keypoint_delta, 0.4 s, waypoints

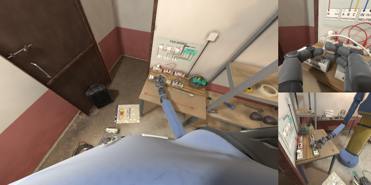R 233 885 797, -7 10 99, 100 -2 7, 3, tips 0 -14 159, 15 10 160, -15 12 161. Base. Camera 1735, 0 84 54, 100 0 0

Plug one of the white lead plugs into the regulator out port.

R500501499495501500504501500t500497500i500503500m500503500 B500500500
